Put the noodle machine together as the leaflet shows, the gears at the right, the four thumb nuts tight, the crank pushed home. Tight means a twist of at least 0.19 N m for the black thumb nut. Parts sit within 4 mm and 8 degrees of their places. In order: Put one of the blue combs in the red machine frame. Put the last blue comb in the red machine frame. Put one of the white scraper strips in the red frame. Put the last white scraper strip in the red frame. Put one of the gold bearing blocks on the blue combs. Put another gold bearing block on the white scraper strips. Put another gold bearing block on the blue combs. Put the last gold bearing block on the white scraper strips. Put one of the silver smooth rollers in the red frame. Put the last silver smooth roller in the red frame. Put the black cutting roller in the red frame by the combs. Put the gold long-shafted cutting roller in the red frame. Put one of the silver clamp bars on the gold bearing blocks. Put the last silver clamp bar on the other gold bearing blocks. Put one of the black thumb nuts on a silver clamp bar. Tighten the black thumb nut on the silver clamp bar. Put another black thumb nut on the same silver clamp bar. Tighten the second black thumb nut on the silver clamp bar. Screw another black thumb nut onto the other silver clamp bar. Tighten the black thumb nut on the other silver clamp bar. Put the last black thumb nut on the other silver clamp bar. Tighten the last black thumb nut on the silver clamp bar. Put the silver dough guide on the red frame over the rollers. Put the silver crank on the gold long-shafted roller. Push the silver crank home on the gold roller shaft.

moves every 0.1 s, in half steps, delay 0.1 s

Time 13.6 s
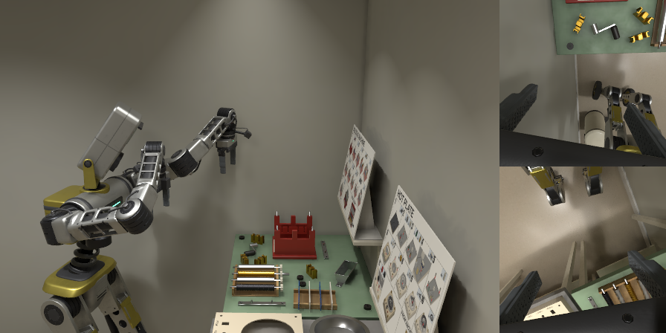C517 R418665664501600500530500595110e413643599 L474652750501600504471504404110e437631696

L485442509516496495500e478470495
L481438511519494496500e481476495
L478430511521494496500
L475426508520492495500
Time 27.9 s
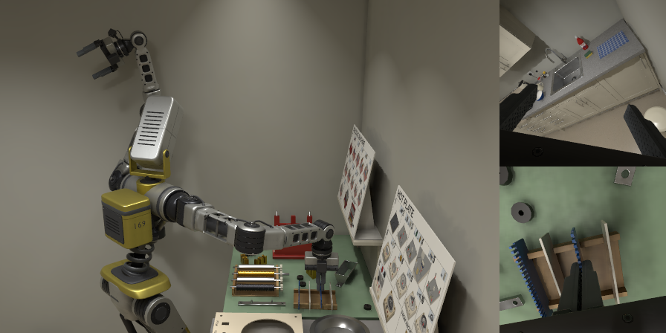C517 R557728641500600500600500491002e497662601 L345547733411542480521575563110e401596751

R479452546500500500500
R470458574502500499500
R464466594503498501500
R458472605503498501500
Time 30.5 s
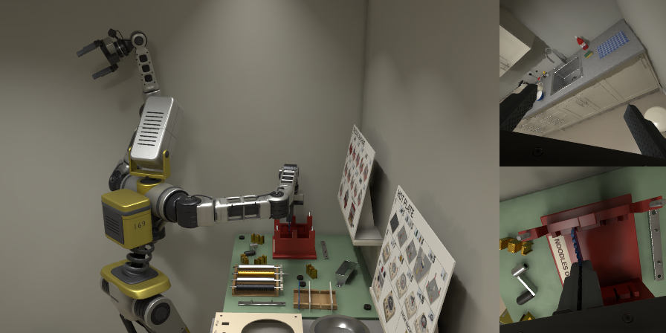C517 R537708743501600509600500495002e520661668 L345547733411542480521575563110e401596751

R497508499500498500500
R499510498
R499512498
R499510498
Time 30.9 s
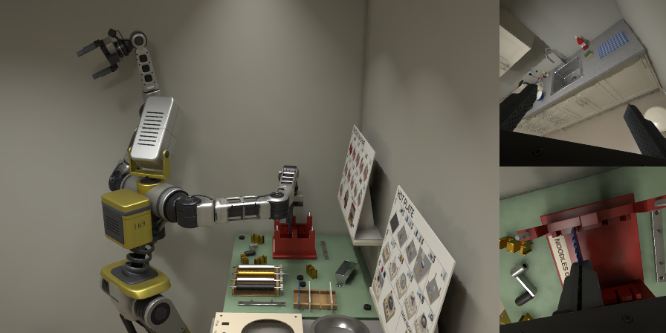C517 R536710742500600509600500496002e520662667 L345547733411542480521575563110e401596751

R501510497
R501510497497500499500
R501510497496500500500
R500510500494500501500
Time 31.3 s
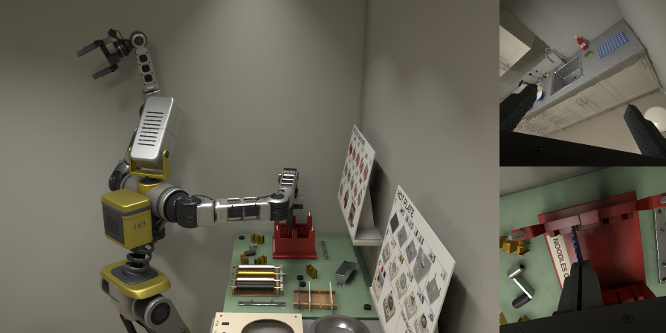C517 R536712742501600508600500496002e520663667 L345547733411542480521575563110e401596751

R500510500493500500500
R500510500493500500500
R500510500493500500500
R500510500493500500500
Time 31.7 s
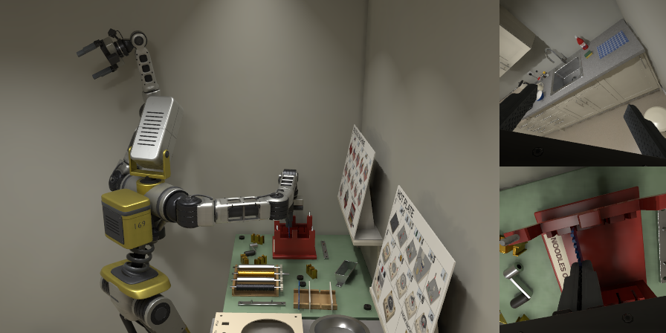C517 R536714742500600503600500496002e520663670 L345547733411542480521575563110e401596751

R500510500
R500512500
R501512502
R501510502
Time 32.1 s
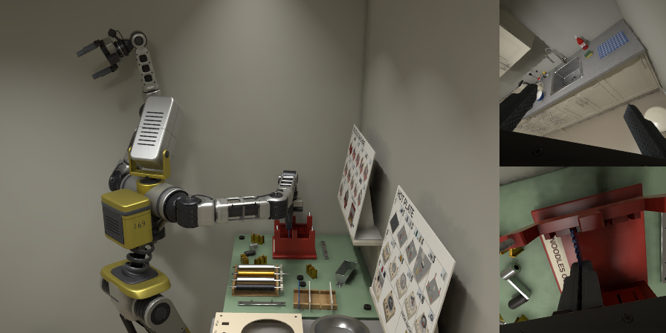C517 R536717742500600500600500496002e519664672 L345547733411542480521575563110e401596751

R500510500
R500512500
R500510500
R500508500
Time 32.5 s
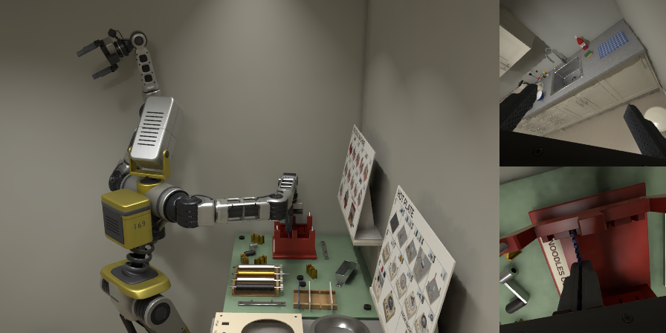C517 R536719742500600500600500496002e519665672 L345547733411542480521575563110e401596751

R500508500
hold
R500502500
hold
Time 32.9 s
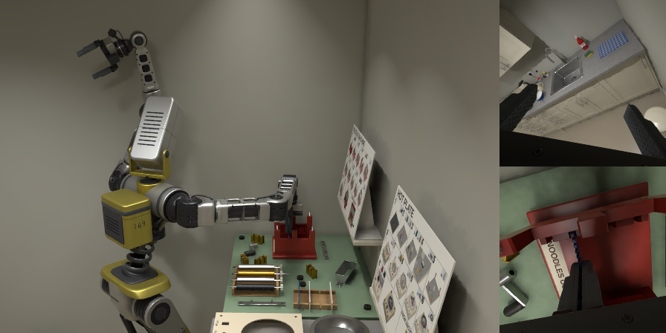C517 R536721742500600500600500496002e519666672 L345547733411542480521575563110e401596751

hold
R500502500500500500514
R500502500500500500513
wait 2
R500496500
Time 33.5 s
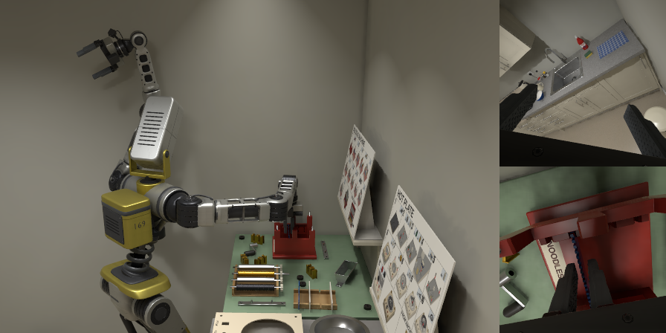C517 R536721742500600500600500496015e519666672 L345547733411542480521575563110e401596751

R500488500
R501478495
R502466487
R503454470500500500503
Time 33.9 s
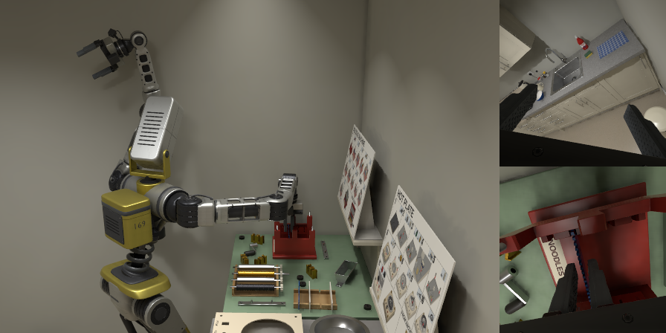C517 R536719742500600500600500496015e519665671 L345547733411542480521575563110e401596751

R503444447
R504444422
R506452403500502500500
R507464393499502503504e498484401
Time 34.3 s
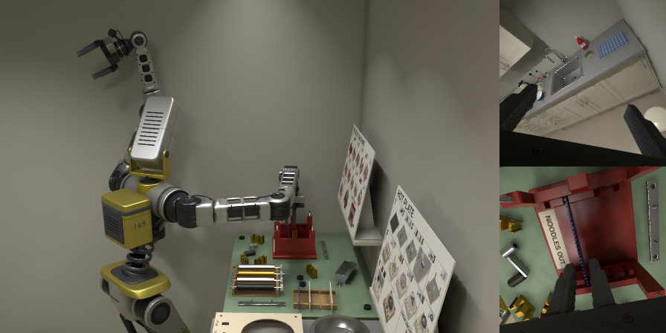C517 R537707730501600500600499496018e521661660 L345547733411542480521575563110e401596751

R508478385
R506490382498502501503
R506498379
R507502381500502500504
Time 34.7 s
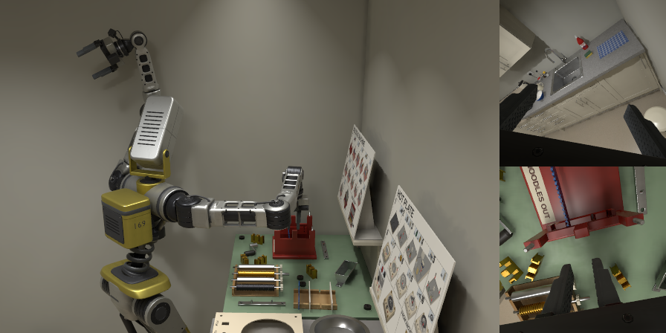C517 R538702705500600500600500494025e519659637 L345547733411542480521575563110e401596751

R508508383
R511516383498502501504
R514524384
R514530384500502500505
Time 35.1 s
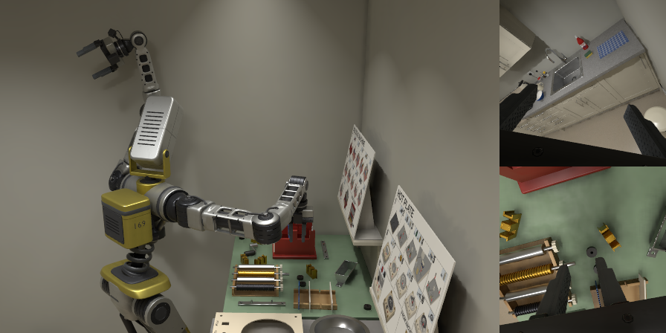C517 R540703679500600500600500493033e509661615 L345547733411542480521575563110e401596751

R515532386
R513532394500502500503
R513528406
R511522426498502501500
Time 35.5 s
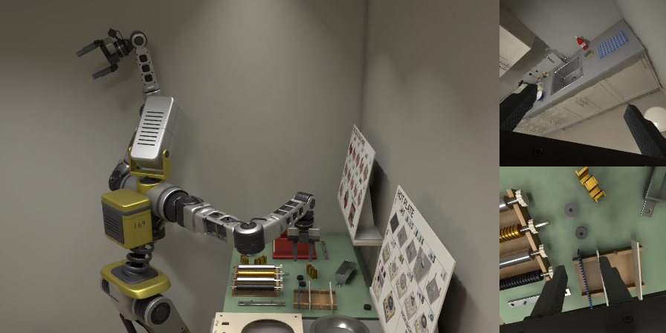C517 R543710654500600501600500492041e496661599 L345547733411542480521575563110e401596751

R506516452e480504482
R503508475e489506490
Re497502495
hold
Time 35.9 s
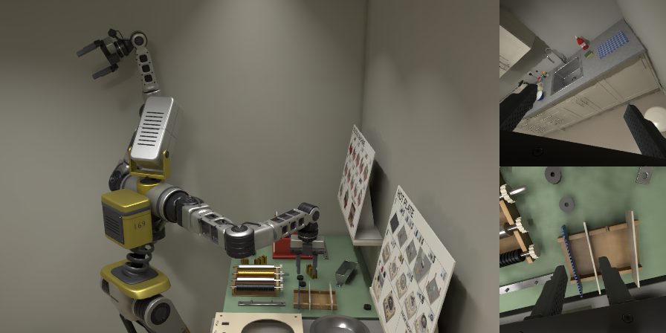C517 R545714642500600500600500491041e490662595 L345547733411542480521575563110e401596751

hold
R500502500
R497504499500500500497
R494510501
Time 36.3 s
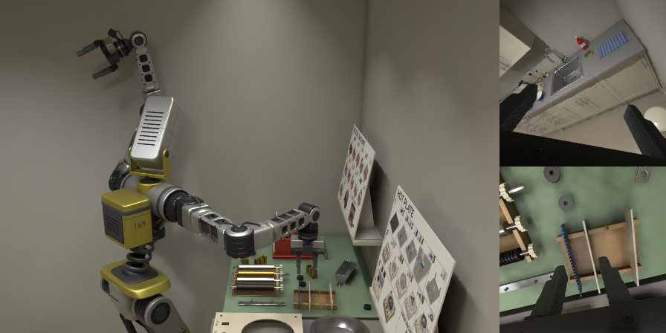C517 R545714642500600500600500491041e490662595 L345547733411542480521575563110e401596751

R487520501500500500491
R479532501
R478542502500500500494
R482544501
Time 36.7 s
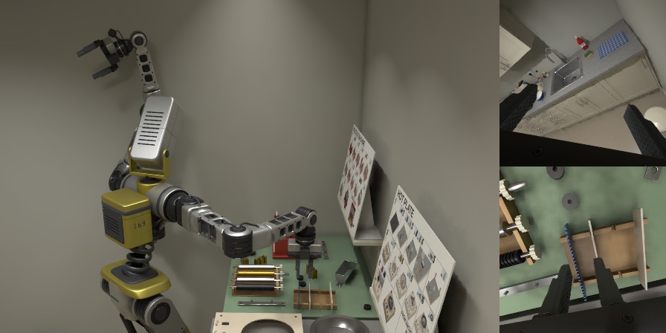C517 R542719642500600500600500491029e488661594 L345547733411542480521575563110e401596751

R487544501
R494540501
R498534501
R500522500
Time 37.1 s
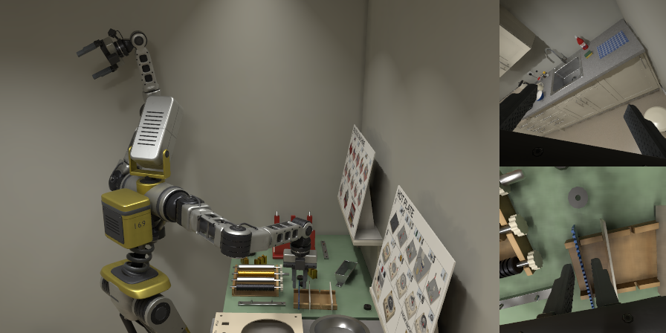C517 R539728642500600500600500491023e488661593 L345547733411542480521575563110e401596751

R500512500
R500504500
hold
R500500500500502500477
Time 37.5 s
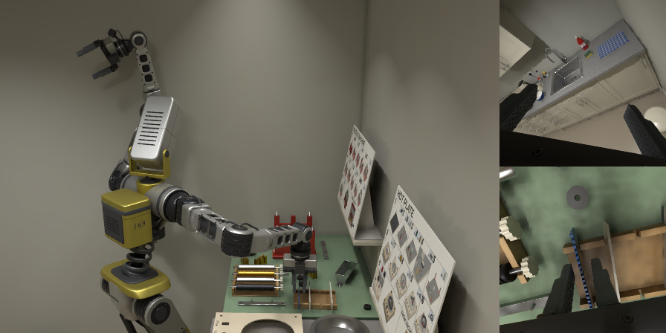C517 R539732642500600500600500491023e488661593 L345547733411542480521575563110e401596751

hold
hold
hold
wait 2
R500494500
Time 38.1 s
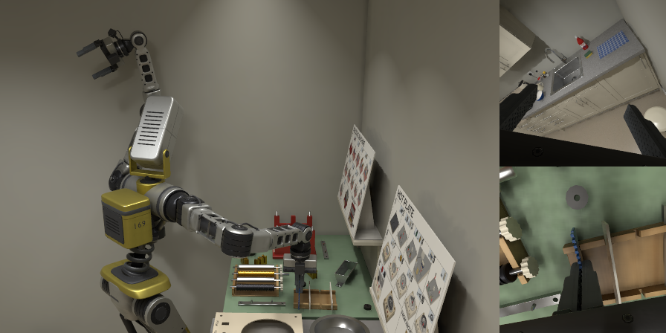C517 R539732642500600500600500490002e488661593 L345547733411542480521575563110e401596751

R500484500
R499472503e494504494
R500460507e498508497
R498454524500498500500
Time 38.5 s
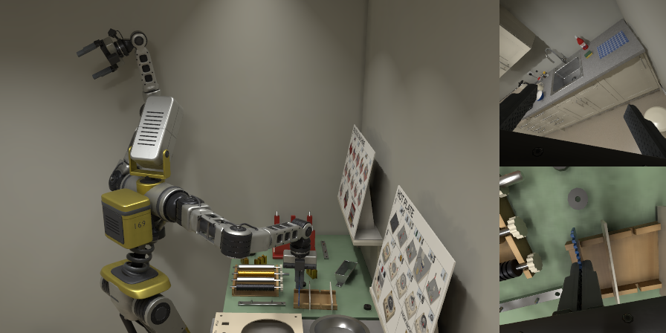C517 R539727643500600500600500490002e487661593 L345547733411542480521575563110e401596751

R496452547
R495454573502500499500
R495456596
R494458606503498501500
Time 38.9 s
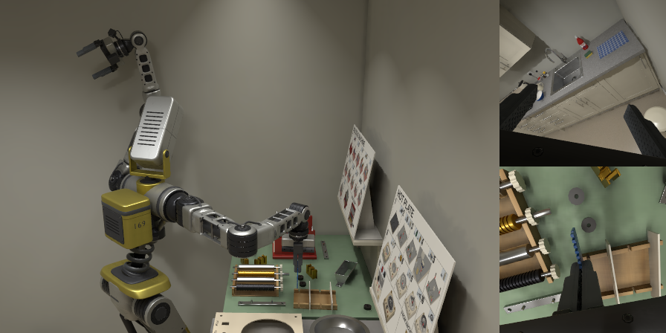C517 R538716656501600501600499490002e492662596 L345547733411542480521575563110e401596751

R493460612
R493460612503498501500
R493460612
R493462612e551484588
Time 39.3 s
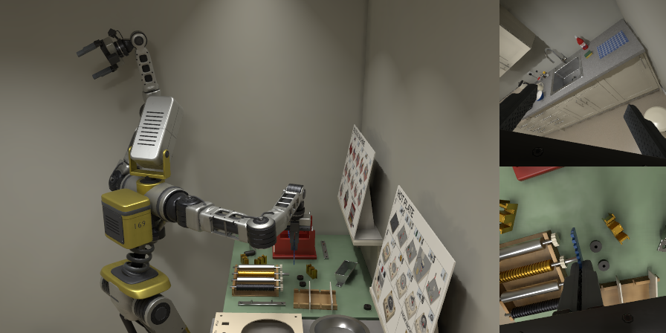C517 R537707680500600502600500492002e506662611 L345547733411542480521575563110e401596751

R492466615503498501500
R491474616504498500500
R489484617504498500500
R487496618504498500500
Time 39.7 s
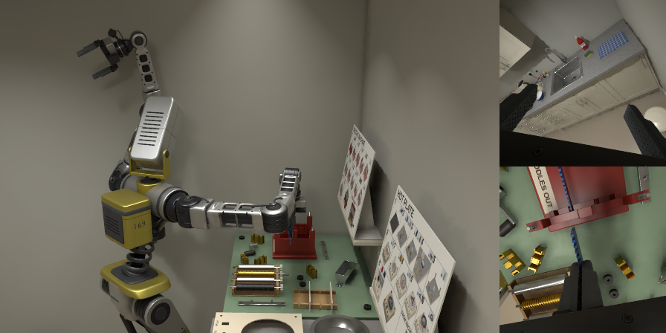C517 R535700706500600504600500493002e517658632 L345547733411542480521575563110e401596751

R486504616504498500500
R486512612505498497500
R484520605505498497500
R487528583504498500500
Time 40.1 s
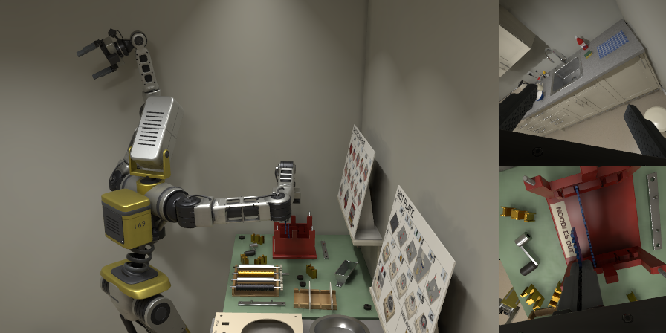C517 R532702731501600507600500494002e521658654 L345547733411542480521575563110e401596751

R491532559504498500500
R495526531
R497516511
R501508502
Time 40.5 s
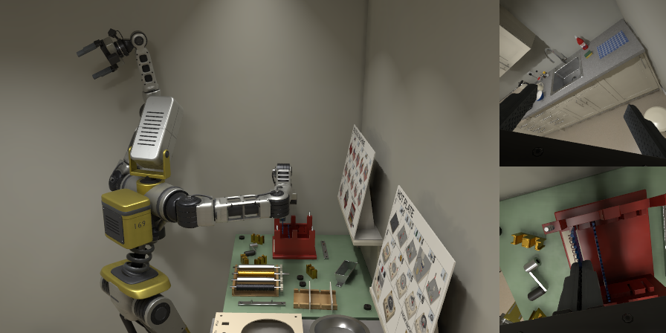C517 R530708743500600509600500496002e520660666 L345547733411542480521575563110e401596751

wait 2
R500500500
hold
R500502500
R500504500
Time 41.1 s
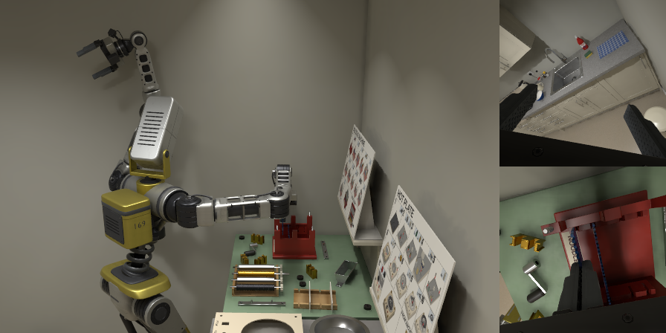C517 R530708743501600509600500496002e520661666 L345547733411542480521575563110e401596751

R500508500
R499510498
R501510497
R501510497
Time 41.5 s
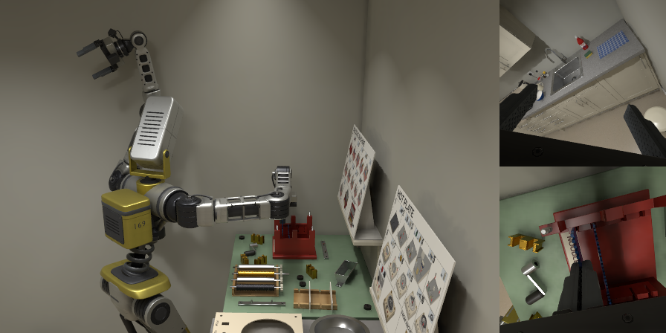C517 R530710743501600509600500496002e520661666 L345547733411542480521575563110e401596751

R499510498
R499510498498500501500
R501510497496500500500
R499510498493500500500
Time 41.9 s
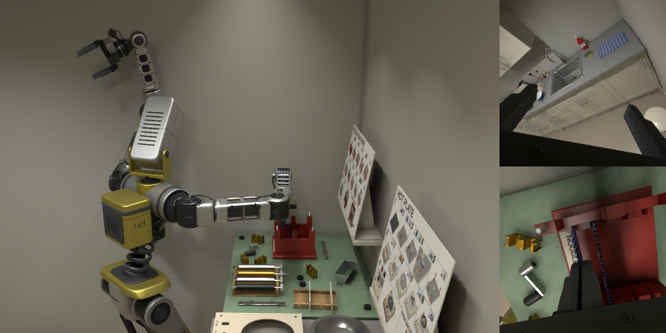C517 R530712742500600508600500496002e520662666 L345547733411542480521575563110e401596751

R500510500493500500500
R500510500493500500500
R500510500493500500500
R500510500493500500500
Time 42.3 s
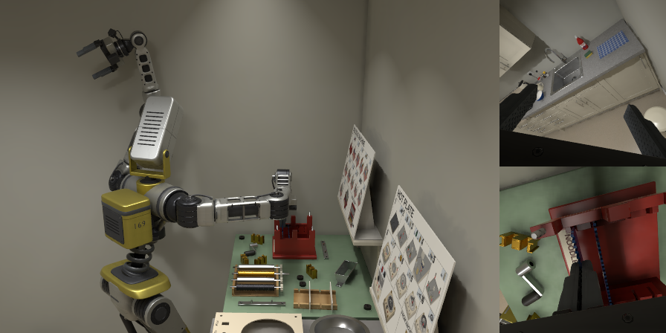C517 R530715742500600503600500496002e520663669 L345547733411542480521575563110e401596751

R501512502
R501512502
R500510500
R500510500
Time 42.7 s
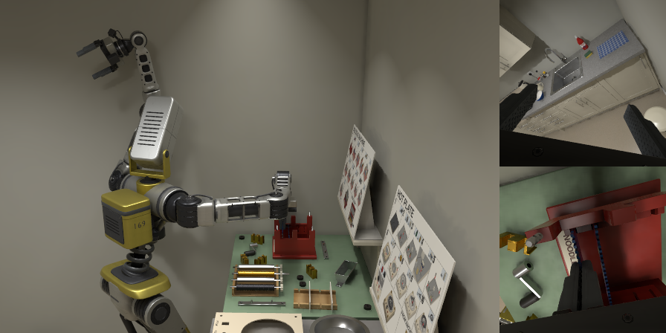C517 R530717742500600500600500496002e520663671 L345547733411542480521575563110e401596751

R500510500
R500510500
R500510500
R500510500
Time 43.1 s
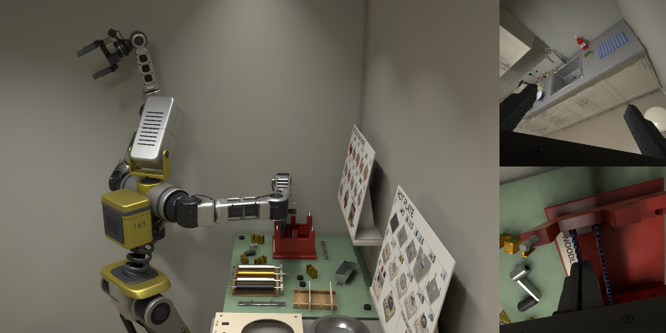C517 R530719742501600500600499496002e520664671 L345547733411542480521575563110e401596751

R502508499
R502506499
hold
R501502502
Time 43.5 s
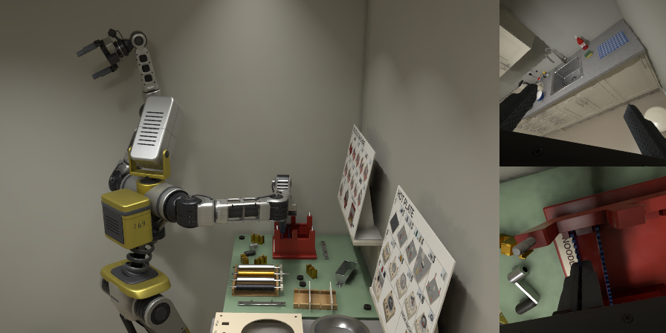C517 R530721742500600500600500496002e520665671 L345547733411542480521575563110e401596751

hold
hold
R502500499500500500514
R502500499500500500513
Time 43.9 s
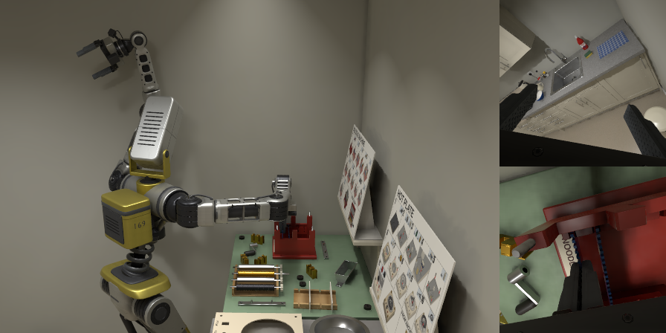C517 R530721743500600500600500496002e520665671 L345547733411542480521575563110e401596751

hold
hold
hold
R498494501
R499484498
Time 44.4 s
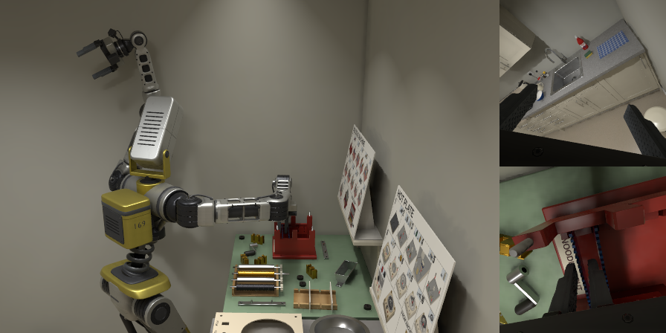C517 R530721742500600500600500496015e520665671 L345547733411542480521575563110e401596751

R500470493500506500500
R504458484500514500503
R510450466500528500500
R515446447498542501500
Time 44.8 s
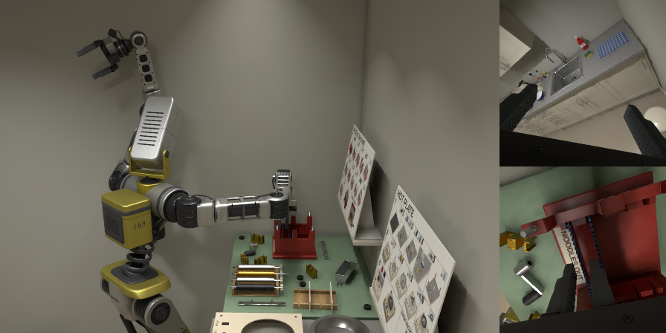C517 R531713740501600500599499488018e520663669 L345547733411542480521575563110e401596751

R519454430498556501500
R522464421500566500504e503478423
R522478417500568500500e500488423
R521488415498570501500e496500423
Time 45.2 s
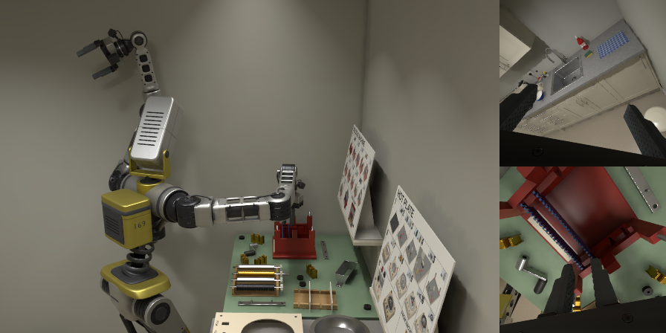C517 R535704724501600500584500446022e521658655 L345547733411542480521575563110e401596751

R521496415498570501500e491504424
R521496415498570501504e487500428
R524496416498570501500
R524496416500568500503
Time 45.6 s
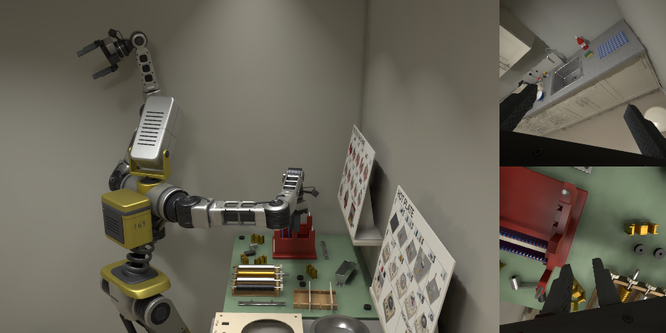C517 R539703705500600500544500410026e519658638 L345547733411542480521575563110e401596751

R521496415500568500500
R521496415498570501500
R522498417498568501500
R522502417500568500504
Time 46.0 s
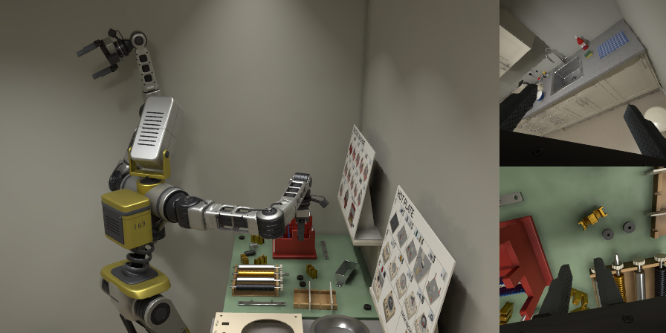C517 R544702686500600500492500400029e514659623 L345547733411542480521575563110e401596750

R522508417500570500500
R522514417498570501500
R524518416498568501500
R524522416500568500505
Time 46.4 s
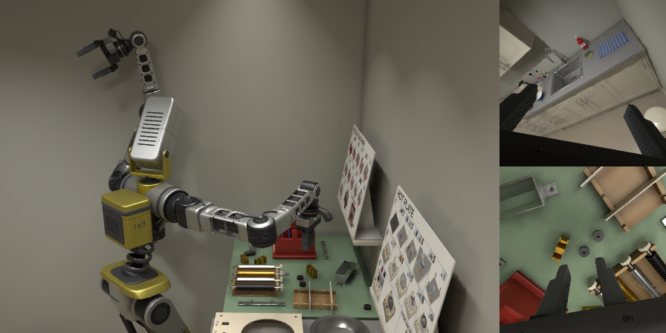C517 R549704667500600500442500419033e507661611 L345547733411542480521575563110e401596751

R522524417500568500500
R520524418498570501500
R521522419498570501500
R523522418500568500504
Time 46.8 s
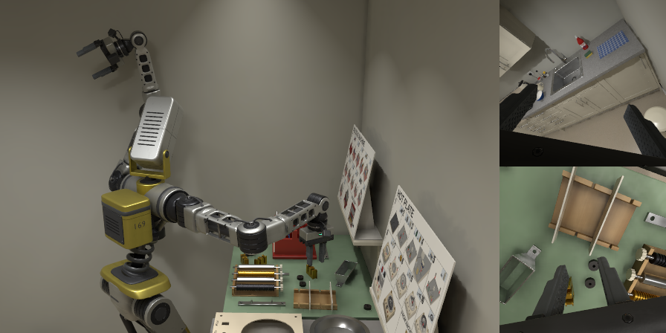C517 R554709648500600500408500460038e499662603 L345547733411542480521575563110e401596750

R521520427500560500500
R516518437498552501500
R511512456499536498500
R507506473499522498500
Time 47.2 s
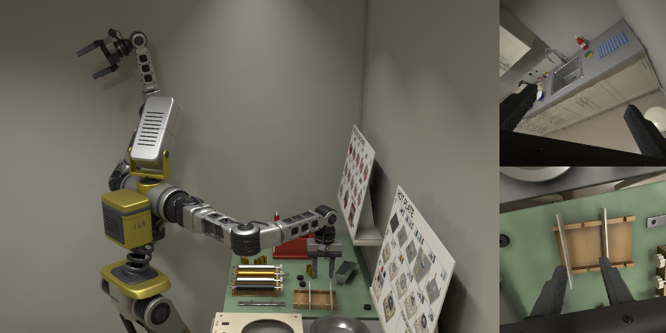C517 R558713633499600500400499503042e495662598 L345547733411542480521575563110e401596750

R504502488
R502502496500502500500
hold
hold
